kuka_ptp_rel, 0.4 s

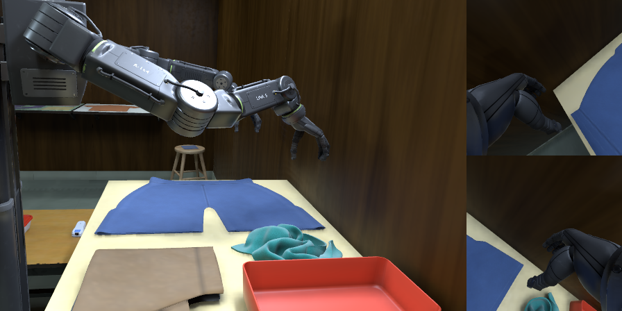R joints 58 20 -47 63 25 -71 41, 700 -179 210, 0 0 -100, 98 -18 0, 65, tips 13 1 104, 18 78 105, 3 78 105, -10 79 102, -23 80 90. L joints 78 39 -90 63 73 -44 19, 692 260 210, 0 0 -100, -98 19 0, 65, tips 13 -1 105, 18 -78 106, 3 -79 105, -10 -79 102, -23 -80 90. Torso joints 816. Base. Camera 130 -1120 454, 34 91 -23, 94 -34 4

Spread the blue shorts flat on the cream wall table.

R: PTP_REL {A1 0.09, A2 -0.21, A3 0.15, A4 -0.28, A5 -0.09, A6 0.00, A7 -0.16}
R: GRIP(65.3)
L: PTP_REL {A1 -0.05, A2 -0.04, A3 0.15, A4 0.01, A5 -0.11, A6 -0.11, A7 0.03}
L: GRIP(65.4)
SET_torso({t1 -35.1})
